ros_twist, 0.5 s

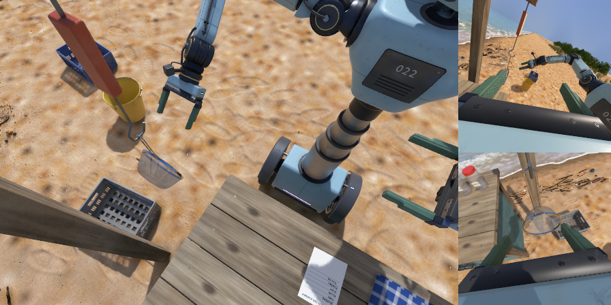R 447 -512 175, 75 -1 -66, -1 -100 0, 102. L 418 41 401, -3 -100 -7, -97 1 22, 110. Camera 730 -136 782, -39 -24 -89, -53 85 1

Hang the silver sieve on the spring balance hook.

right_twist: {linear: {x: -0.052, y: 0.015, z: 0.025}, angular: {x: 0.00, y: 0.01, z: -0.01}}
right_gripper: {position: 0.110}
left_twist: {linear: {x: 0.000, y: 0.000, z: 0.000}, angular: {x: 0.00, y: 0.00, z: 0.00}}
left_gripper: {position: 0.110}
